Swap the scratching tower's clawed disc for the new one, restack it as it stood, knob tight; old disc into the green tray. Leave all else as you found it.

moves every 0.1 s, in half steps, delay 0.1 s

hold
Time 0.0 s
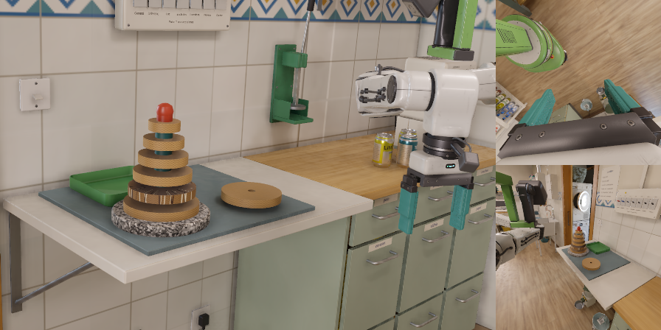C515 R585595518500600500407500464094e574551599

Re502512498
Re504524496
hold
hold
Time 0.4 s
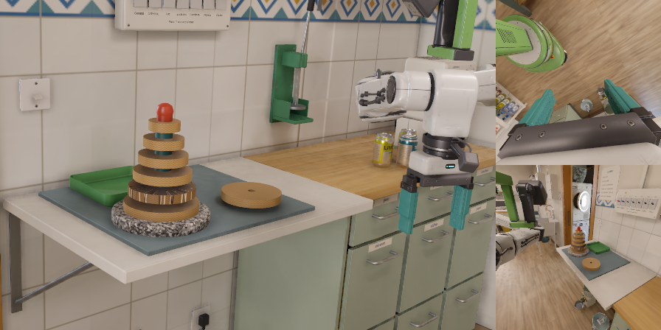C515 R585596518500600500407500464094e574553598

hold
B500501500
B499503500
B498507500
B497512500
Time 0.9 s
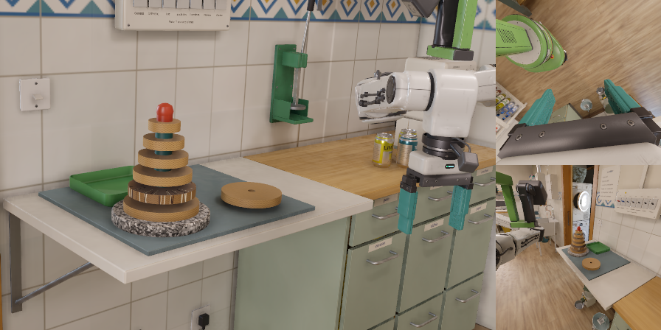C515 R584595518500600500407500464094e573554597

B496516500
B495519500
B494523500
B493526500
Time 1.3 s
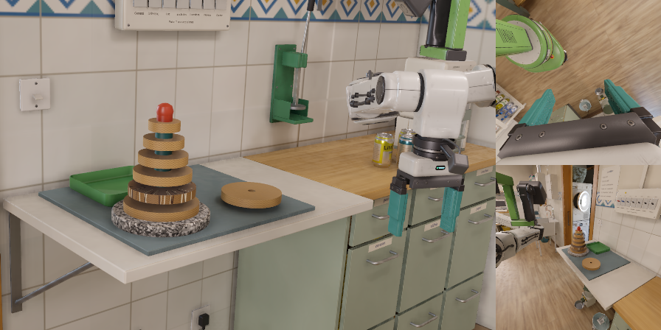C515 R578595513500600500407500464094e566554592

B492529500
B491532500
B490535499
B490538499
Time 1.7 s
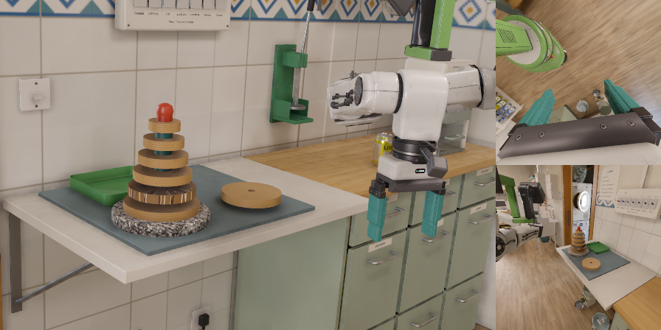C515 R566595505500600500407500464094e554554584

B489540500
B489541500
B489542500
B489542500
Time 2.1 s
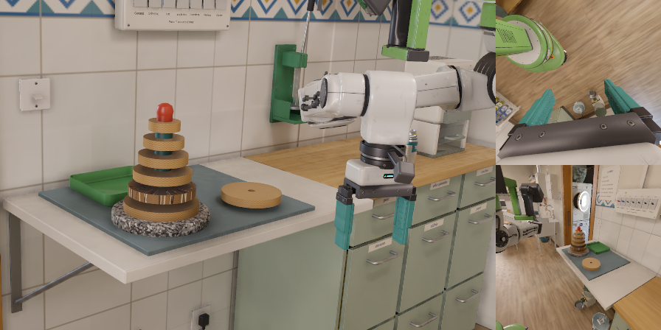C515 R553595495500600500407500464094e543554575

B488543500
B488543500
B488543500
B489542500
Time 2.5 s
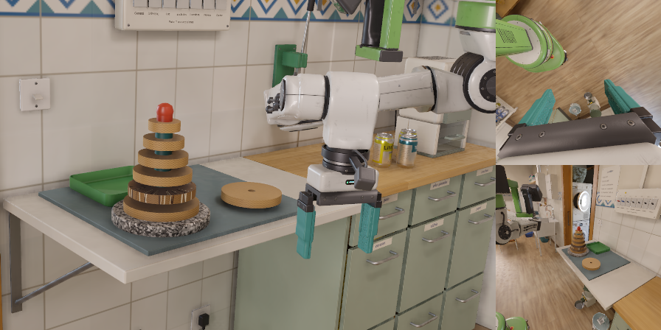C515 R537596484500600500407500464094e527554564

B489541499
B489539499
B490537500
B491535500
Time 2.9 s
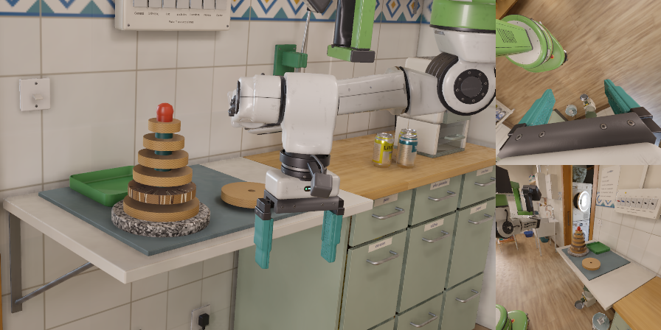C515 R520596471500600500407500465094e508554550

B491533500
B492530500
B493527500
B494523500
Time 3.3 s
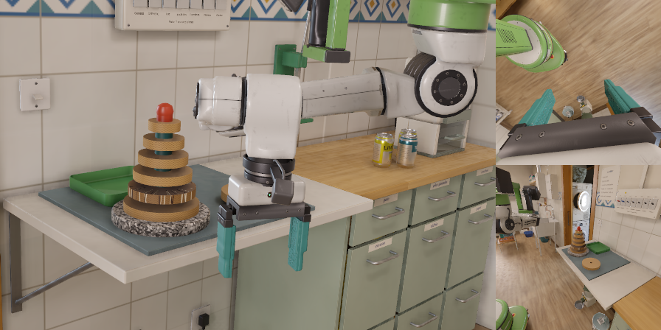C515 R508596463500600500407500464094e497554542

B495519500
B495516500
B496512500
B498508500
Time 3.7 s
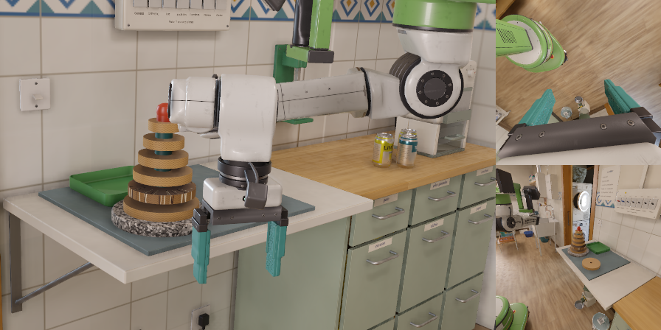C515 R502596458500600500407500465094e491554538

hold
hold
hold
hold
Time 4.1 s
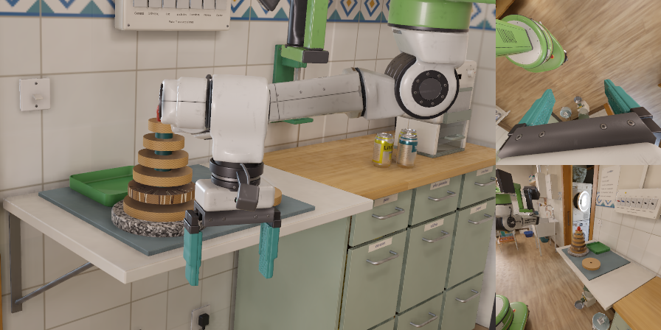C515 R501595457500600500407500464094e490554537

hold
E491501
E469504
E439507
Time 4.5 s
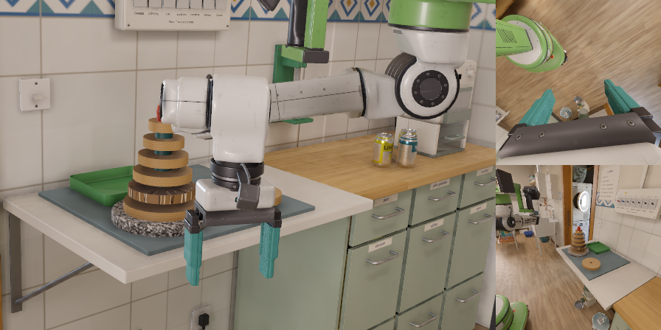C515 R501595457500600500407500464094e490554537

E407511
E380515
E359517
E348518
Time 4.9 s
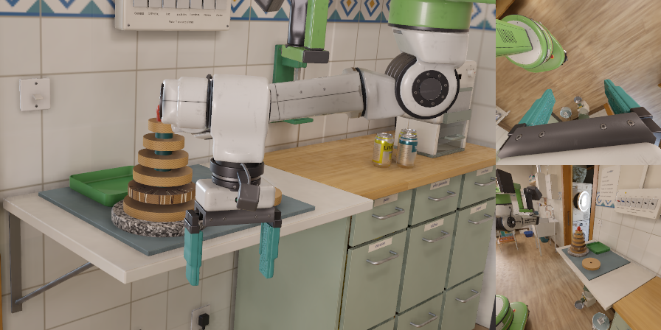C515 R501595457500600500407500464094e490554537

E347518
E357517
E375515
E402512
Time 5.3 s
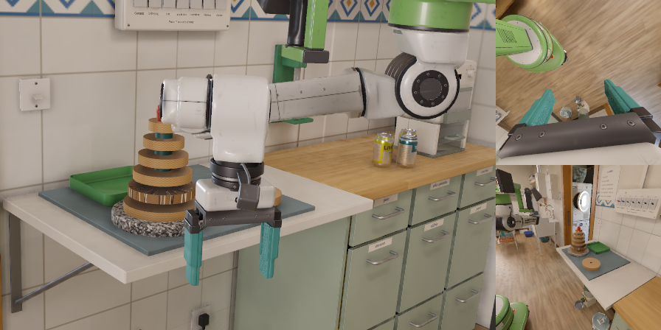C515 R501595457500600500407500464094e490554537

E435508
hold
hold
hold
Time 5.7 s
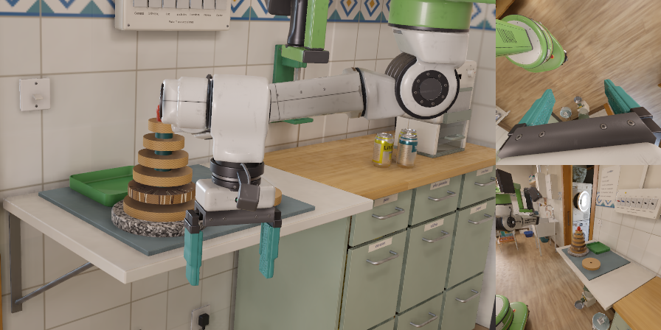C515 R501595457500600500407500464094e490554537

hold
hold
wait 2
R496496513500510500470e496488515
R493494531500526500500e492478537
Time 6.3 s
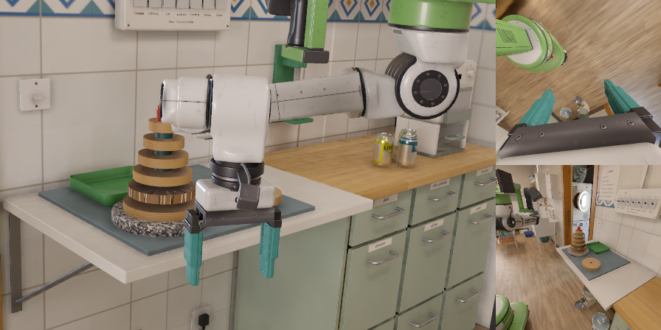C515 R500595458500600500406500467094e490553538

R486488556500550500500e491480556
R480484578500568500500e493490577
R476482593500578500500e496490595
R476480601500580500500
